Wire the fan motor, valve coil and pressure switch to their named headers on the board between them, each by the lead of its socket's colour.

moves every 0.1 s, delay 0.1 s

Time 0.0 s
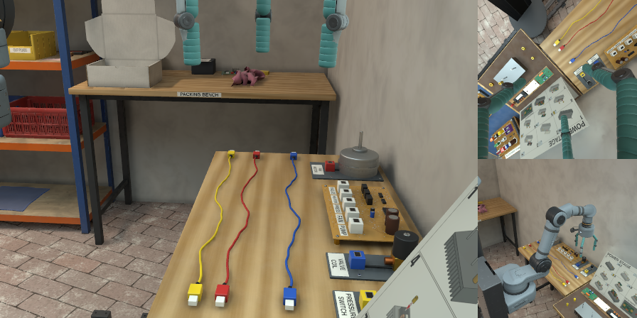C519 R507516366500600500507500600128e449436373

hold
B500503500
B500511500
B500522500
B500534500
B501544500
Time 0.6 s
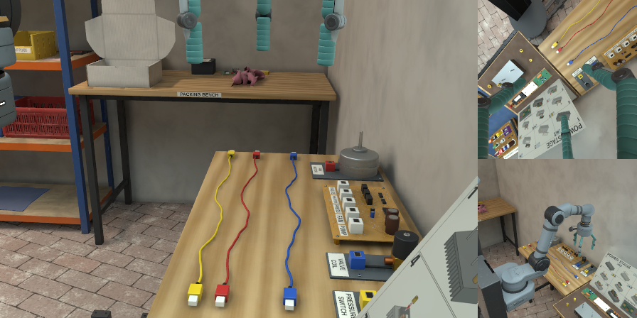C519 R508516374500600500507500600128e450436382

B501551500
B500557499
B500562499
B500565500
B501566500
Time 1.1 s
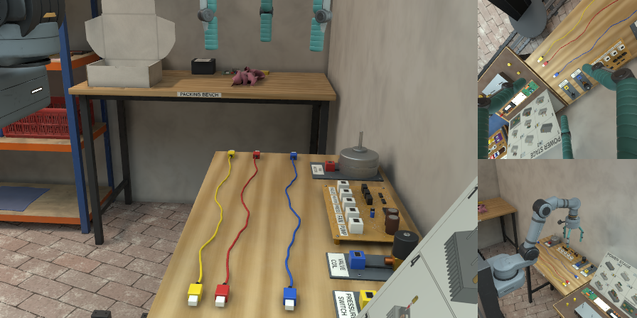C519 R510516402500600500507500600128e452436406

B501565500
B500562500
B500557499
B500550499
B500542500
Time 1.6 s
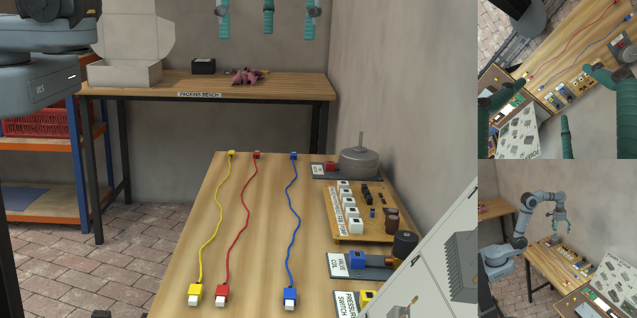C519 R513516436500600499507501600128e455436441

B501533500
B500522500
B499511500
hold
hold
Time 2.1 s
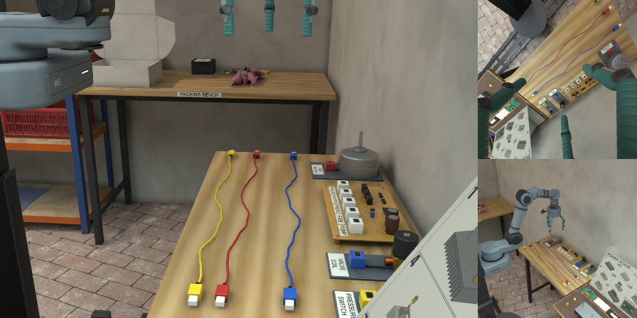C519 R514516450500600499507501600128e456436457

hold
hold
hold
hold
hold
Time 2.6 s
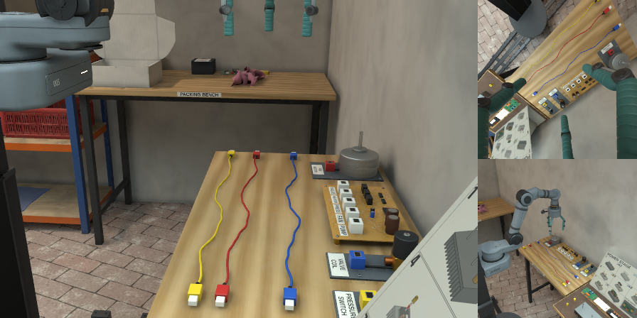C519 R514516449500600500507500600128e456436456

R497501489496495503460
R494501479491490506460
R493502475489488508460
R493502475489487508460
R492502476489487508460
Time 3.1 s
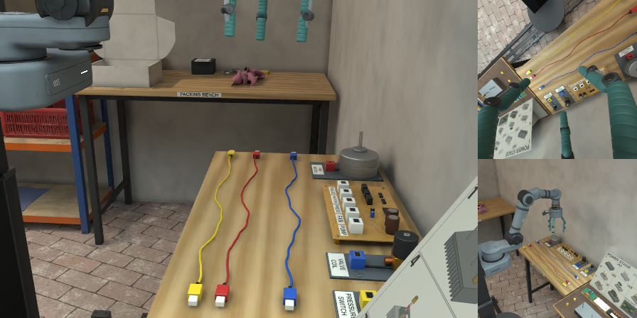C519 R512516440492599487492513599109e459437456

R492502476489488508460
R492502476489488508460
R492502476489488507460
R492503476489488507461
R492502476490488508500
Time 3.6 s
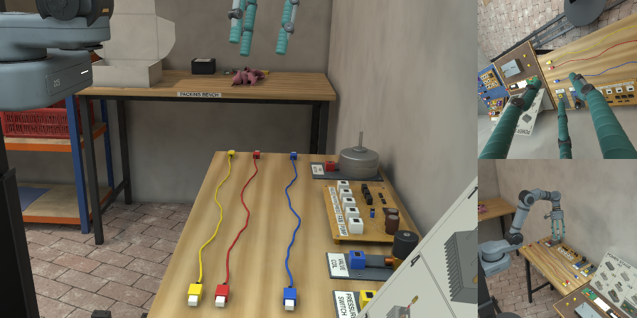C519 R508518427484592465467529590064e461438457

R493502476489488508500
R492503476489488508500
R492503476489488507500
R492502476489488507500
R492502477490488508500
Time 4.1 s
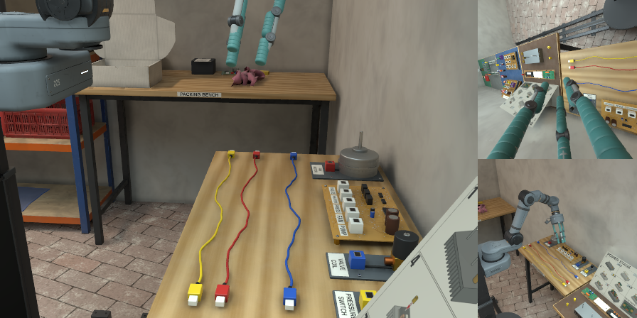C519 R504519414483580443443539572039e461438458

R492503477490488508500
R492503476489488507500
R491502476489487507500
R491502478490488507500
R492502480491490507500
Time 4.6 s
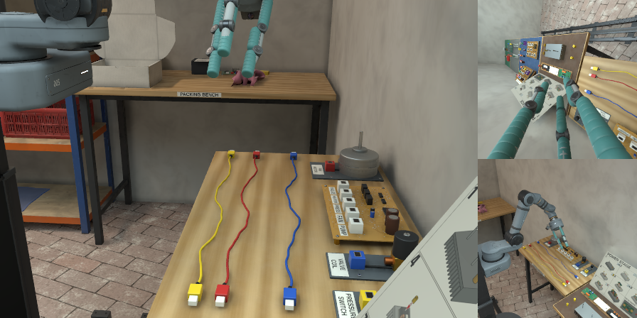C519 R499520399489563423421541545039e460438457

R496502488495494504500
hold
hold
R500500500500500500500
R500500500
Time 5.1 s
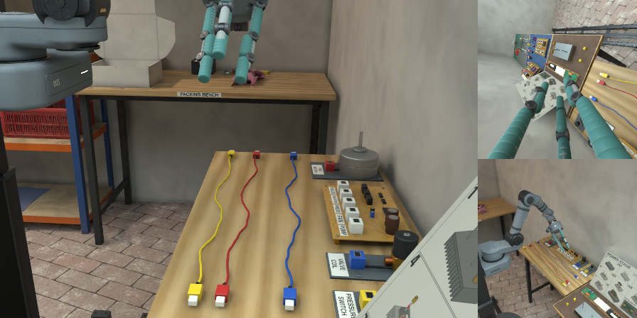C519 R498521396491559420417541539039e460438456

R500502500
R500506500e500507500
R500511500e500512500
R500515500e499516500
R500518500e500519500
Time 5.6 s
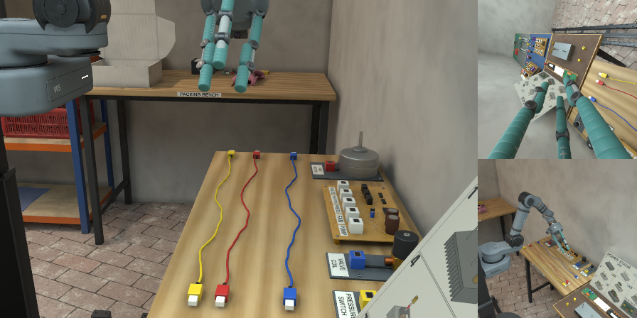C519 R498525396491559420417541539039e460440456

R500522500e501522500
R500525500e503523500
R500526500e504523499
R500523500e502521499
R500519500e500520500
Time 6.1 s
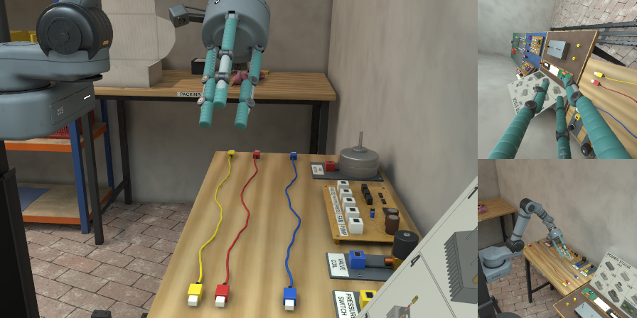C519 R498538396491559420417541539039e461452456

R500518500e499520500
R500520500e500520500
R500520500e500520500
R500521500e500521500
R500520500e499521500
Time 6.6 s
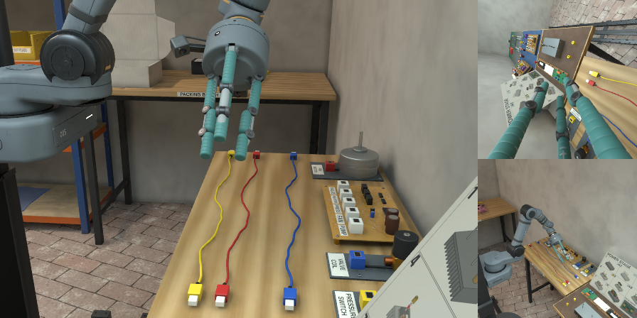C519 R498550396491559420417541539039e461465456

R500521500e500521500
R500520500e500520500
R500521500e501520500
R500520500e500520500
R500519500e499520500
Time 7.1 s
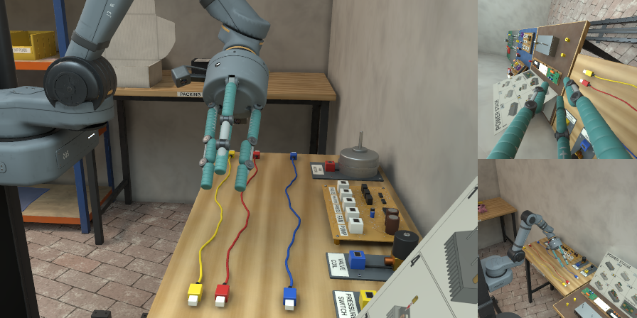C519 R498561396491559420417541539039e462476456

R500519500e499520500
R500521500e501521500
R500520500e500520500
R500519500e499520500
R500520500e500521500
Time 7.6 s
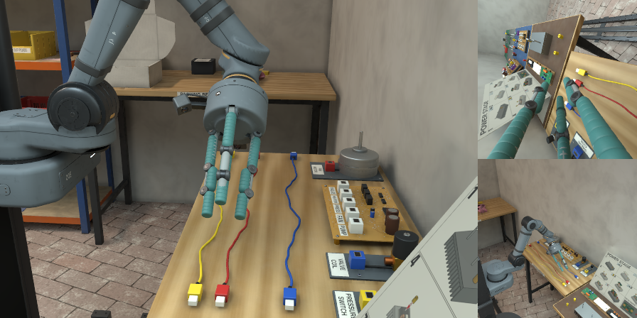C519 R498572396491559420417541539039e461487456

R500522500e501521500
R500520500e500520500
R500519500e500520500
R499520500e500520500
R500520500e500520500
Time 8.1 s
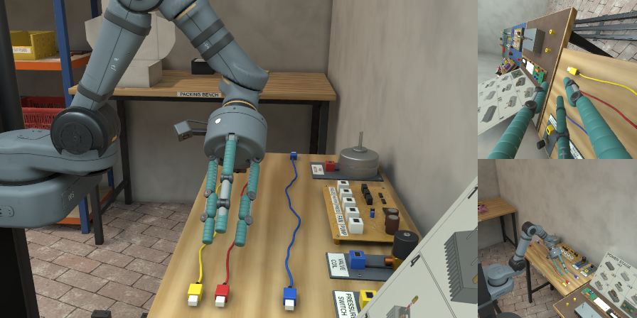C519 R498583396491559420417541539039e461498456

R500517500e498519500
R500514500e496518500
R500510500e497514500
R500505500e499508500
hold
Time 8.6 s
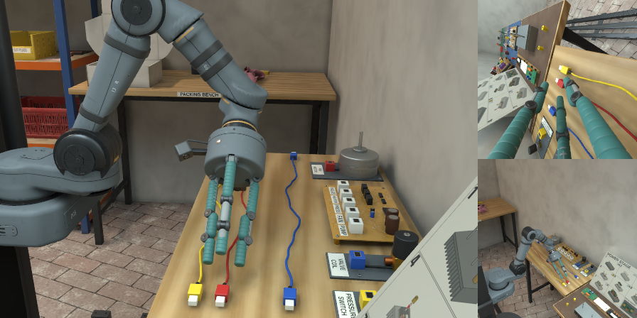C519 R498589396491559420417541539039e460506456

hold
R500501500
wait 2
R501505494
R501511488500500501500
R501513484
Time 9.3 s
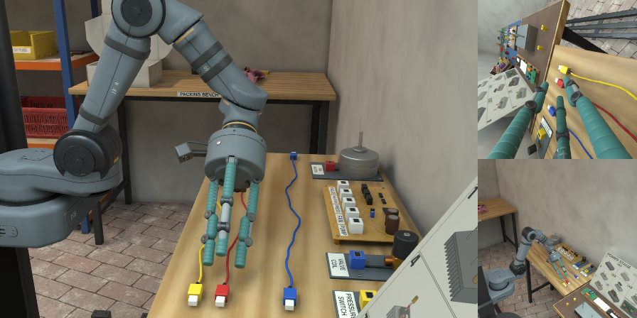C519 R498591395491559420417540539039e462507455

R500512485500499500492
R500511488
R499510490
R500507493
hold
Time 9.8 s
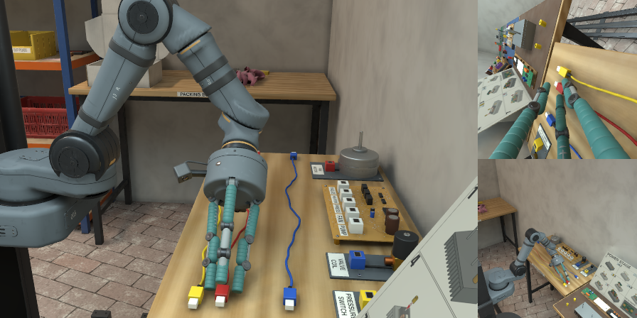C519 R498596388491559419417540538031e465509451

R499503496500500500490
R499503497500501500490
R499502497500501500485
hold
hold
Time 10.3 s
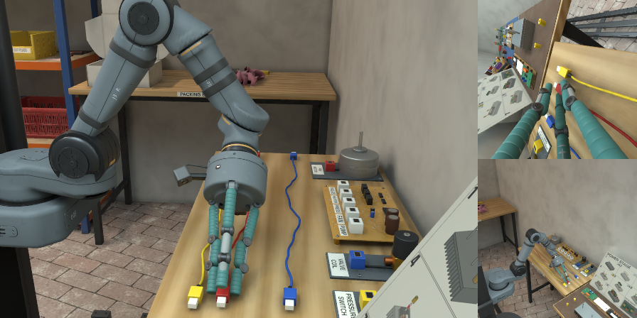C519 R498597388491559420417540539022e465509451

hold
hold
hold
hold
hold
R501490502502502498500
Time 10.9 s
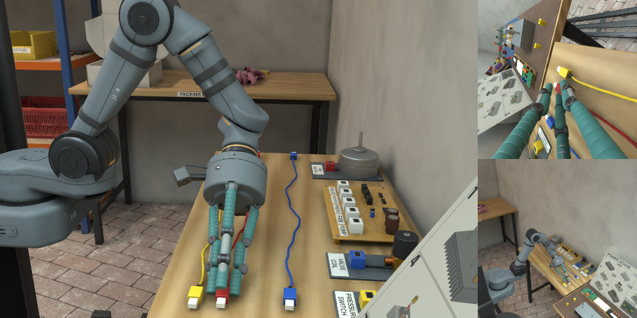C519 R498597387491559420417540539021e465510451

R502480504505505495500
R503475508507508491500
R505475511508510489500
R508476514509510489500
R510479516510511488500
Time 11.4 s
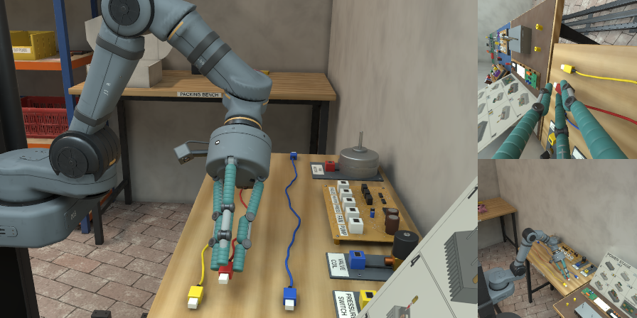C519 R500586391490569428429546554021e455505452

R511481518509511488500
R511483519509510489500
R512485520509510489500
R513486520510511488500
R514487521510511488500
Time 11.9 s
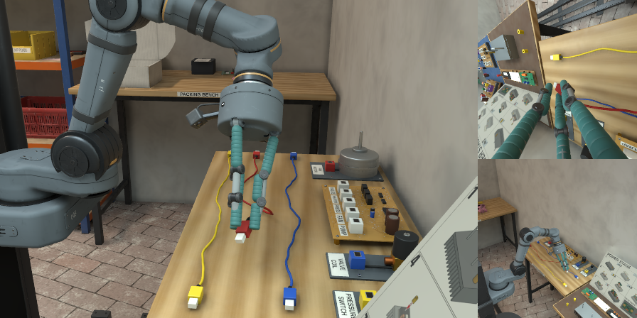C519 R506576402494583444452547574021e452504453

R514489521509510488500
R514490521509510488500
R515491521510510488500
R516493521510511489500
R517494521509511489500
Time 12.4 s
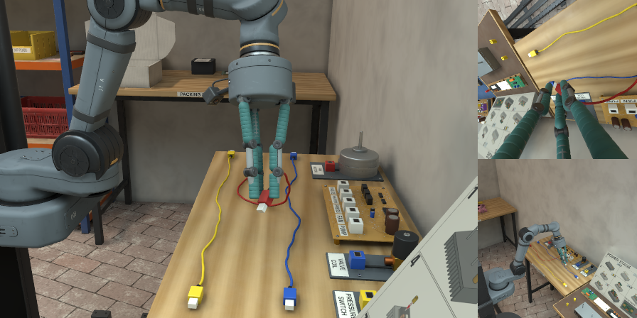C519 R513571412503591459476541588021e452503453

R517495522509510488500
R518495521510510487500
R519497521510510488500
R520499521510511488500
R521500520510511488500
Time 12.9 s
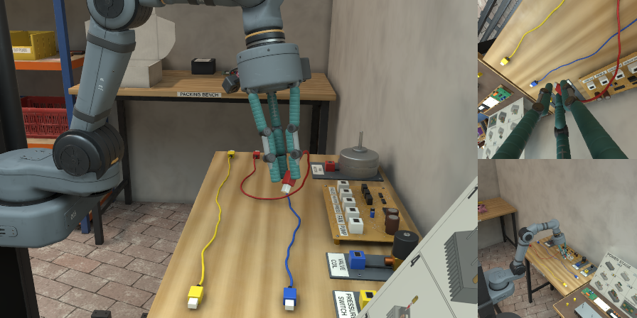C519 R523568425518595475505524597021e452503454

R520500519510510488500
R521502518510510487500
R522505518509510487500
R523507516509510488500
R524509514510510488500
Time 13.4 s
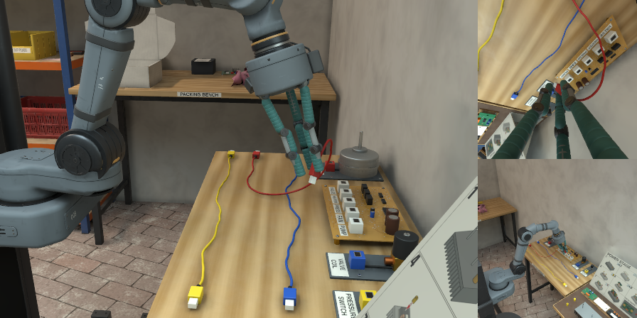C519 R535570436536592487528503596021e450503456

R524512512510511488500
R523515509509511488500
R522519507509510488500
R520521504509509488500
R515520501507508491500
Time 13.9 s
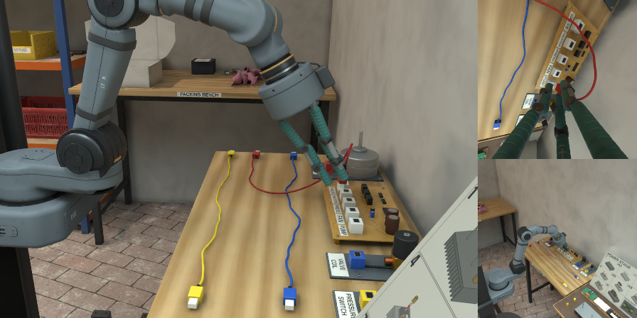C519 R547576441552585494543481588021e451503456

R510517499504505494500
R505510500502502497500
hold
hold
hold
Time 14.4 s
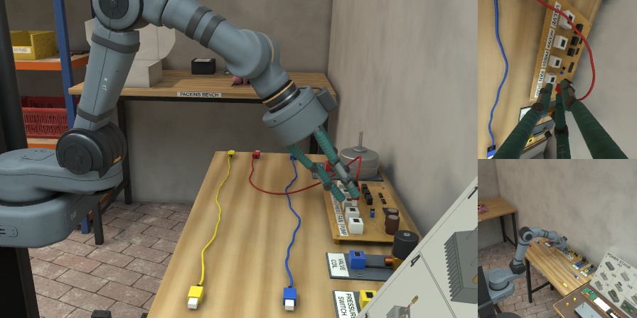C519 R552583441559580496548469582021e453504455

R500503502
R500505503
R500507503
R500507502
R500506502501500500500
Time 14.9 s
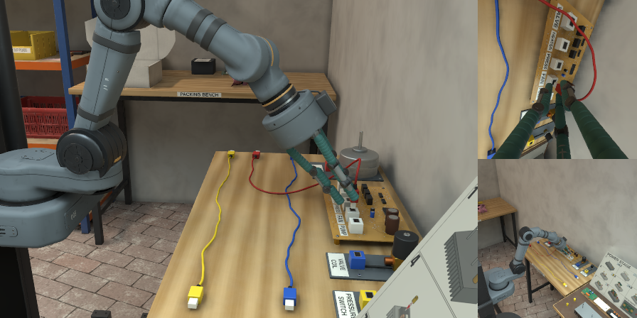C519 R552586442559580496548469582021e454504456

R500505501
R500507500
R500510500
R500512500
R500514500
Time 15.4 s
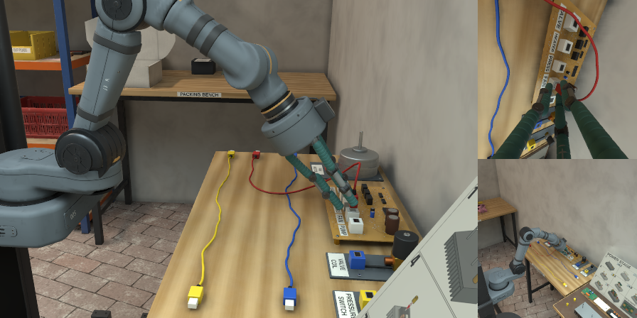C519 R552589443560580496547468582021e455504455

R500516500
R500519500
hold
R500514500
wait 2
R500509500
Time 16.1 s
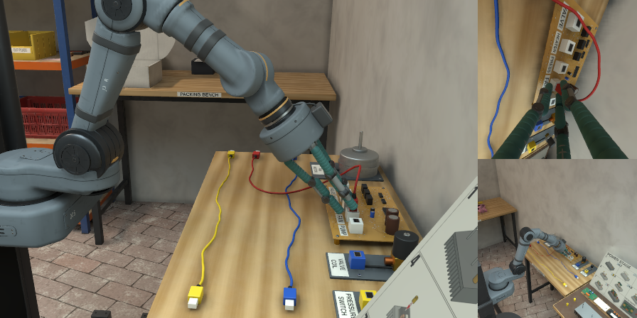C519 R552590443562578496546468582021e455504454

R500504500
R500501500
R500500500
R500499500
hold
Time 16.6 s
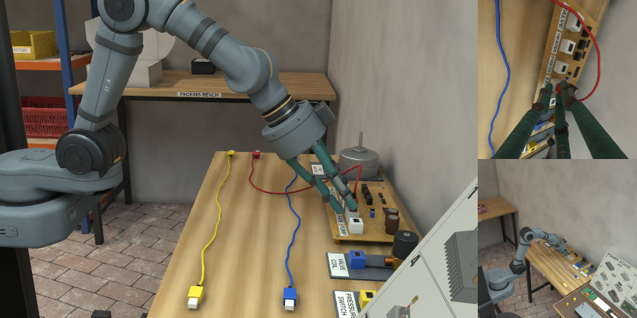C519 R552590443560580496547469582021e455504455

hold
hold
R500500500500500500518
hold
hold
hold
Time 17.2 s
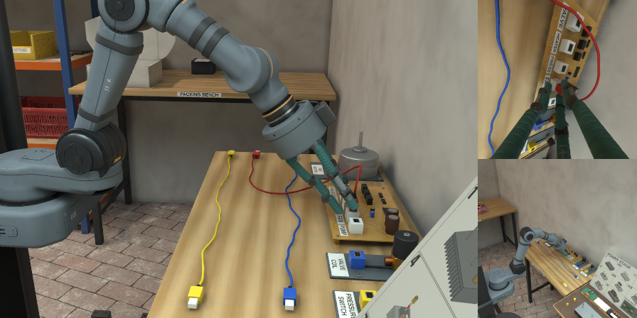C519 R552590443560580496548469582032e455504455

hold
hold
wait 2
R491488501501501501500
R482476502503502502500
R477469504507506505500
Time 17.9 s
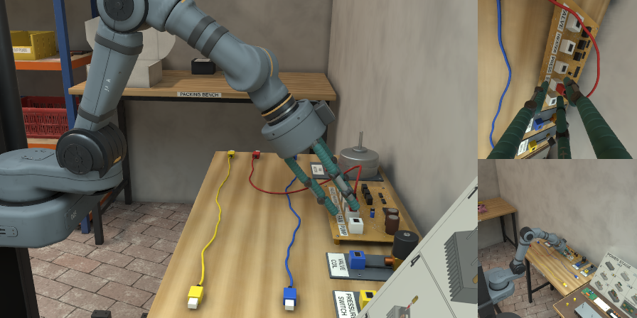C519 R549587443559581496549468581039e451503456

R477468506510509509500
R477469510511510511500
R475470513512510511500
R475472516512511511500
R476475520512511511500
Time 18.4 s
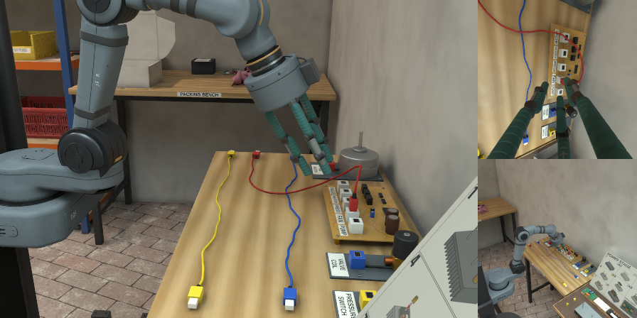C519 R536569448545589504567464565039e445501458

R476479526512511511500
R476482529512510511500
R478485531512510511500
R479488533513510511500
R480491535513511511500
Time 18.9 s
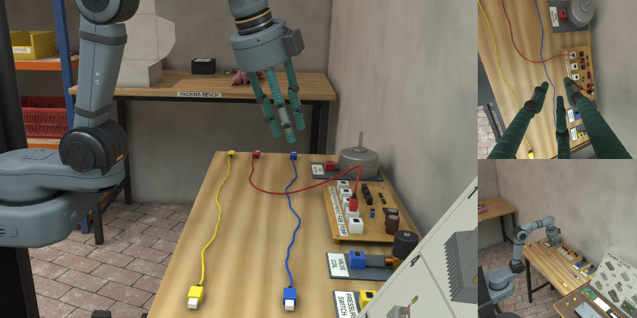C519 R524559460531594515583466544039e445501460

R480493535512511511500
R481496536512510511500
R482498537513510511500
R483501536513511511500
R484503536512510511500
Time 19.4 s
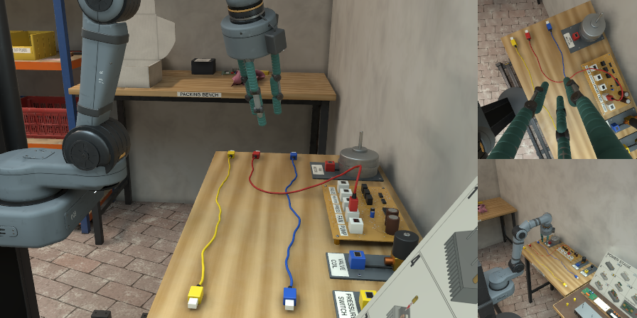C519 R514556479517593531595476519039e444501464

R485505537512510510500
R485507536512510510500
R485509535512510510500
R487511534512511510500
R488514534512511510500
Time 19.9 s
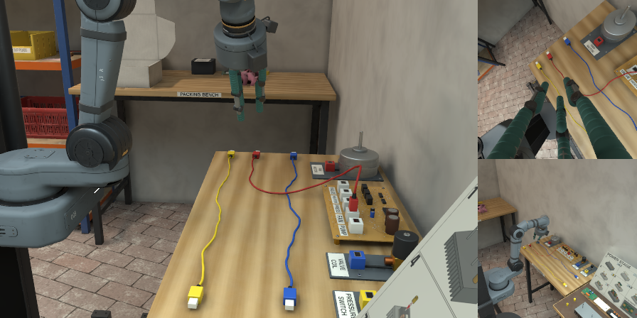C519 R505559499508586550600494496039e441500469

R488516533512510510500
R489519531511510510500
R490522530511511510500
R491526527512511510500
R492530524512511510500
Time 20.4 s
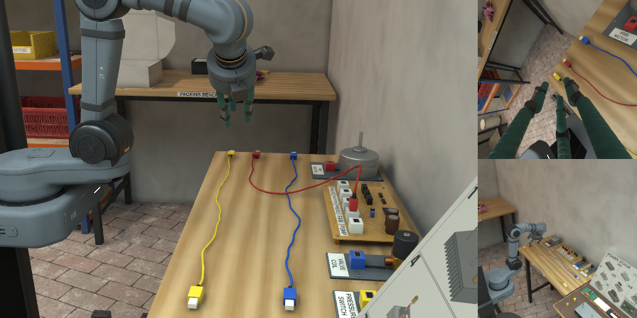C519 R499569517504575567596516477039e439500474

R495533520511510510500
R496534516510510509500
R498532510508508507500
R499526505505505504500
R499515502502502502500
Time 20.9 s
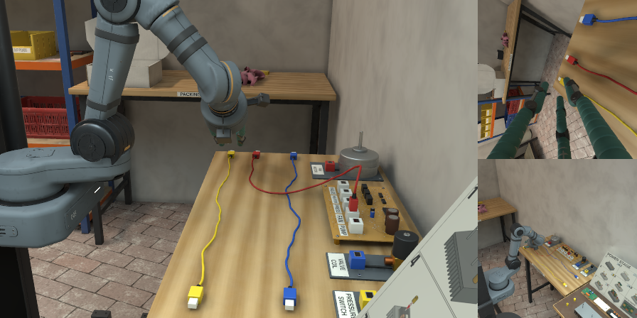C519 R496588527505559580585540465039e452503474

hold
hold
R500499500499500500500
R501500500
hold
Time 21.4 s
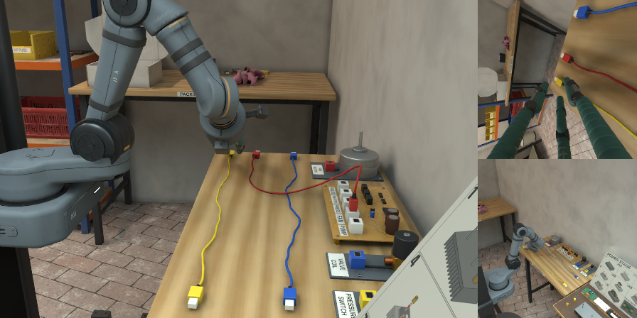C519 R496590528506559581584541465039e452503474

R500501501
R500504507
R499508514500499500500
R499511517
R500512516500499500492
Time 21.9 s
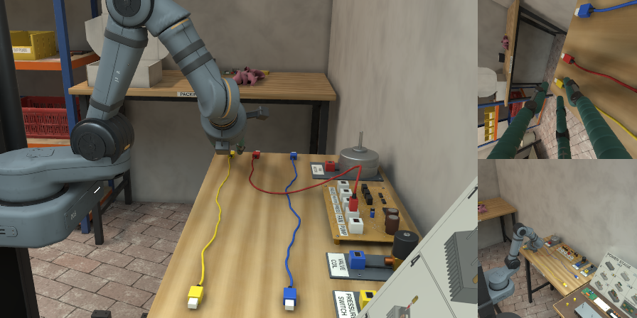C519 R496592531505559581584541465039e454504476

R501511514
R501509512
R500505507
hold
hold
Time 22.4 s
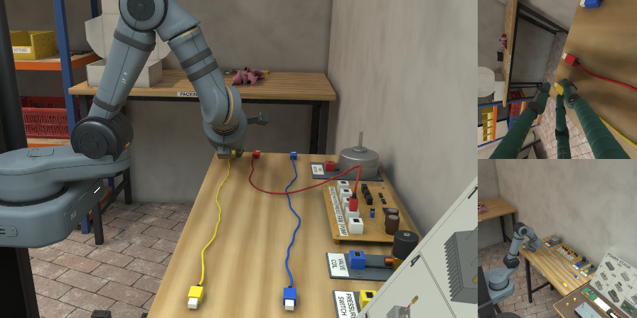C519 R496596537505559581585541466031e458505480

R500502502500500500481
hold
hold
hold
hold
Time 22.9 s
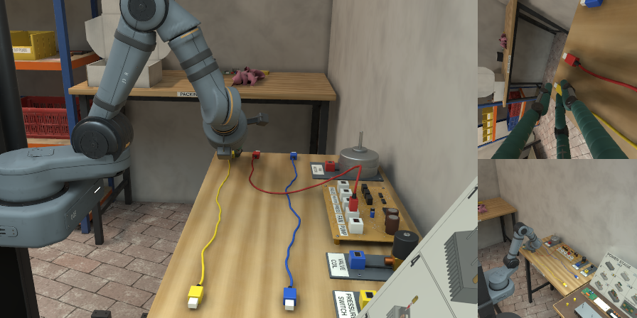C519 R496597538505559581585541466022e458506480

hold
hold
hold
hold
hold
